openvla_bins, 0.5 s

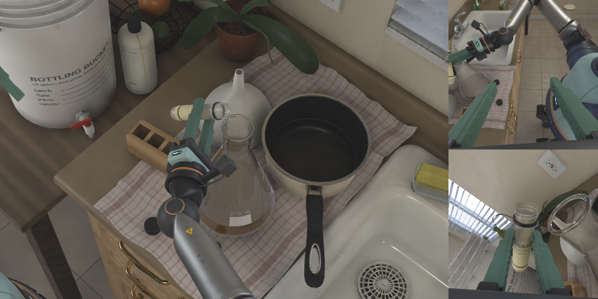R -35 -67 1275, 16 -77 62, 52 60 60, 26. L -348 -57 1092, 66 72 22, -56 67 -48, 80. Camera 1339, 2 -54 -84

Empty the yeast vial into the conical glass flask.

130 125 128 135 88 164 0 128 128 128 128 128 128 255
